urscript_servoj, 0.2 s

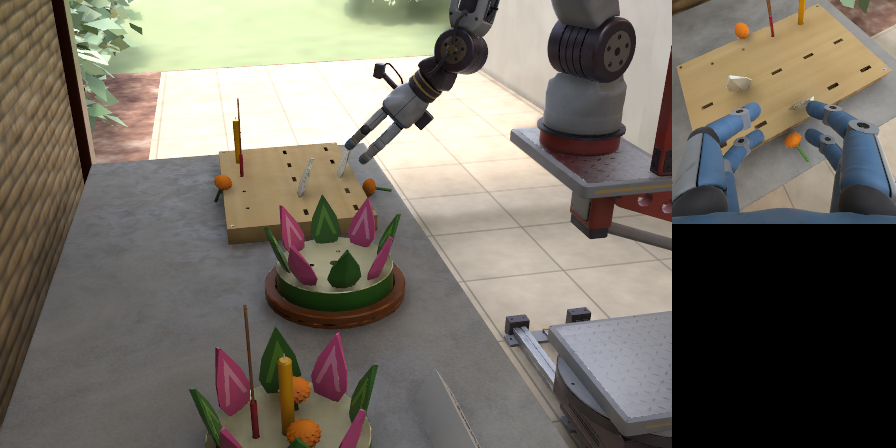R joints -23 21 142 -115 34 -109, 761 60 924, 63 -28 -72, -46 -89 -5, 50, tips 18 -33 146, 18 33 146, -18 33 146, -18 -33 146. Torso joints 392. Base. Camera 1037 1342 1379, -15 -89 -43, -98 18 -2
servoj([-0.3944, 0.3685, 2.4700, -2.0114, 0.5887, -1.8956])
rq_move(154)
set_thumb([0.018, -0.033, 0.146])
set_index([0.018, 0.033, 0.146])
set_middle([-0.018, 0.033, 0.146])
set_ring([-0.018, -0.033, 0.146])
set_torso([0.392])
set_base([0.000, 0.000, 0.0000])

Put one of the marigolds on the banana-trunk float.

servoj([-0.3759, 0.4254, 2.4824, -2.1547, 0.5996, -1.8424])
set_base([0.000, 0.000, -0.0002])
